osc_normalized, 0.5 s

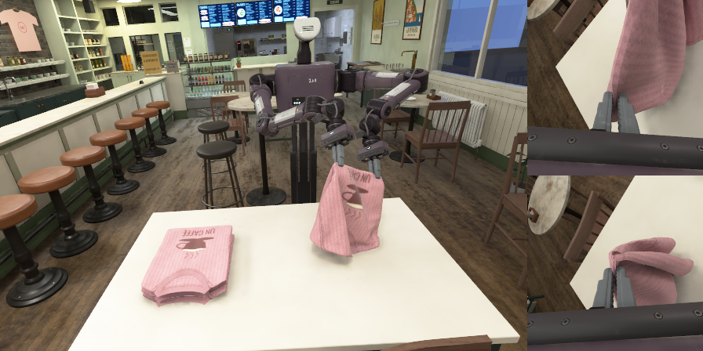R 697 72 351, 69 -2 -72, -55 -66 -51, 4. L 603 227 255, 69 -3 -72, -55 -66 -51, 7. Base. Camera 1638 -106 752, -91 -8 -42, -5 100 -7

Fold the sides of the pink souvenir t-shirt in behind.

[-0.201, -0.150, -0.287, 0.000, 0.000, 0.000, 0.97, -0.202, -0.150, -0.286, 0.000, 0.000, 0.000, 0.86, 0.000, 0.000, 0.000]
